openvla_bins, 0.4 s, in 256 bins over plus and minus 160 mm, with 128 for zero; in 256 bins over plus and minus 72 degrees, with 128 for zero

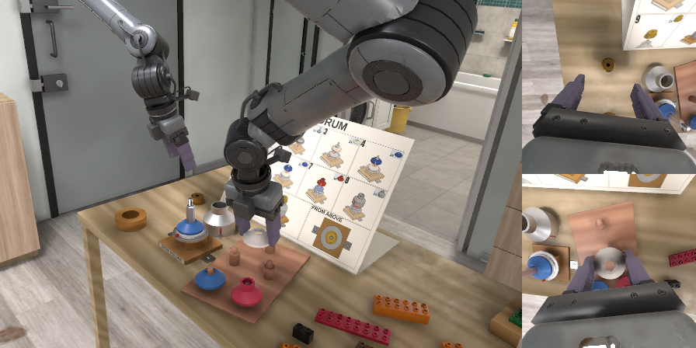R -4 113 835, 9 77 63, 87 25 -43, 55. L -196 -38 1067, 22 81 55, 55 37 -75, 84. Base. Camera 537, 6 -91 -40

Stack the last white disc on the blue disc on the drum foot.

74 81 145 128 127 128 134 128 128 128 128 128 128 227 128 128 128
